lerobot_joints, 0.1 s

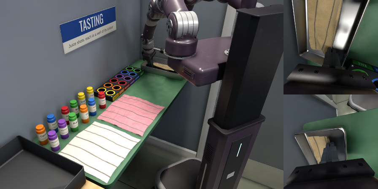R joints -29 54 34 84 -75 20 66, 419 -75 39, 19 -27 -95, -56 76 -32, 2. L joints -12 64 38 43 33 23 19, 569 32 39, 20 -26 -95, -55 77 -33, 2. Torso joints 850. Base. Camera -653 732 706, 75 -39 -54, -45 -89 2
{"right_j1.pos": -28.8, "right_j2.pos": 54.5, "right_j3.pos": 34.1, "right_j4.pos": 83.7, "right_j5.pos": -74.5, "right_j6.pos": 19.6, "right_j7.pos": 65.9, "right_grip.pos": 2, "left_j1.pos": -12.1, "left_j2.pos": 64.4, "left_j3.pos": 37.8, "left_j4.pos": 43.2, "left_j5.pos": 32.7, "left_j6.pos": 23.3, "left_j7.pos": 18.7, "left_grip.pos": 3, "t1.pos": 850.0, "forward.pos": 0.0, "left.pos": 0.0, "turn_left.pos": 0.0}

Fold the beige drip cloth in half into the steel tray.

{"right_j1.pos": -28.8, "right_j2.pos": 54.8, "right_j3.pos": 34.4, "right_j4.pos": 83.5, "right_j5.pos": -74.5, "right_j6.pos": 18.6, "right_j7.pos": 66.1, "right_grip.pos": 0, "left_j1.pos": -11.9, "left_j2.pos": 64.6, "left_j3.pos": 37.8, "left_j4.pos": 43.6, "left_j5.pos": 32.0, "left_j6.pos": 22.8, "left_j7.pos": 19.1, "left_grip.pos": 5, "t1.pos": 850.0, "forward.pos": 0.0, "left.pos": -0.1, "turn_left.pos": 0.0}
